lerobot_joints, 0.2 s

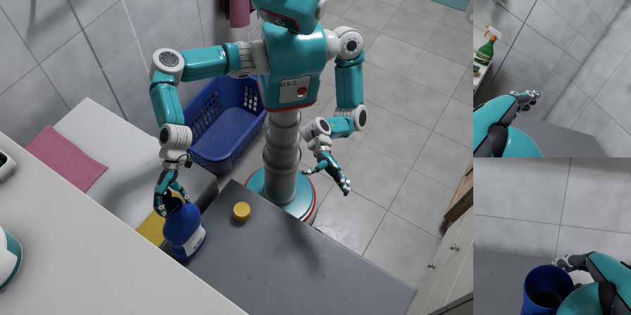R joints -22 113 22 89 70 -39 110, 438 -375 251, 64 29 -71, 42 -91 0, 49, tips 10 2 82, 16 60 83, 4 61 83, -7 26 44, -14 26 40. L joints 37 6 -46 112 -35 -67 137, 430 -20 218, 78 -63 -3, -63 -78 0, 63, tips 10 24 69, 14 -89 70, 3 -88 71, -8 -88 68, -20 -82 55. Torso joints 380. Camera 843 -252 1085, -52 4 -85, 16 98 -6
{"right_j1.pos": -22.4, "right_j2.pos": 113.0, "right_j3.pos": 21.8, "right_j4.pos": 89.2, "right_j5.pos": 69.9, "right_j6.pos": -39.2, "right_j7.pos": 110.3, "right_grip.pos": 78, "right_thumb_x.pos": 10.1, "right_thumb_y.pos": 1.6, "right_thumb_z.pos": 82.2, "right_index_x.pos": 16.0, "right_index_y.pos": 60.1, "right_index_z.pos": 83.1, "right_middle_x.pos": 4.2, "right_middle_y.pos": 61.1, "right_middle_z.pos": 82.7, "right_ring_x.pos": -6.6, "right_ring_y.pos": 26.3, "right_ring_z.pos": 43.8, "right_little_x.pos": -14.3, "right_little_y.pos": 25.8, "right_little_z.pos": 39.5, "left_j1.pos": 37.0, "left_j2.pos": 5.9, "left_j3.pos": -45.8, "left_j4.pos": 111.7, "left_j5.pos": -35.0, "left_j6.pos": -66.9, "left_j7.pos": 137.3, "left_grip.pos": 100, "left_thumb_x.pos": 9.9, "left_thumb_y.pos": 24.4, "left_thumb_z.pos": 69.4, "left_index_x.pos": 13.6, "left_index_y.pos": -88.8, "left_index_z.pos": 70.4, "left_middle_x.pos": 2.6, "left_middle_y.pos": -88.2, "left_middle_z.pos": 70.8, "left_ring_x.pos": -8.4, "left_ring_y.pos": -87.9, "left_ring_z.pos": 68.4, "left_little_x.pos": -20.2, "left_little_y.pos": -82.3, "left_little_z.pos": 55.3, "t1.pos": 379.7}

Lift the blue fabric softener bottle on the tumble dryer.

{"right_j1.pos": -22.4, "right_j2.pos": 113.0, "right_j3.pos": 21.8, "right_j4.pos": 89.2, "right_j5.pos": 70.0, "right_j6.pos": -39.2, "right_j7.pos": 110.3, "right_grip.pos": 65, "right_thumb_x.pos": 10.1, "right_thumb_y.pos": 6.6, "right_thumb_z.pos": 82.1, "right_index_x.pos": 15.9, "right_index_y.pos": 57.1, "right_index_z.pos": 83.1, "right_middle_x.pos": 4.2, "right_middle_y.pos": 56.2, "right_middle_z.pos": 82.7, "right_ring_x.pos": -6.5, "right_ring_y.pos": 26.9, "right_ring_z.pos": 43.2, "right_little_x.pos": -14.4, "right_little_y.pos": 25.6, "right_little_z.pos": 39.6, "left_j1.pos": 37.0, "left_j2.pos": 5.9, "left_j3.pos": -45.8, "left_j4.pos": 111.7, "left_j5.pos": -35.0, "left_j6.pos": -66.9, "left_j7.pos": 137.3, "left_grip.pos": 100, "left_thumb_x.pos": 10.0, "left_thumb_y.pos": 24.4, "left_thumb_z.pos": 69.4, "left_index_x.pos": 13.8, "left_index_y.pos": -89.1, "left_index_z.pos": 69.2, "left_middle_x.pos": 2.6, "left_middle_y.pos": -88.3, "left_middle_z.pos": 70.8, "left_ring_x.pos": -8.3, "left_ring_y.pos": -87.9, "left_ring_z.pos": 68.4, "left_little_x.pos": -20.6, "left_little_y.pos": -83.4, "left_little_z.pos": 54.8, "t1.pos": 379.7}
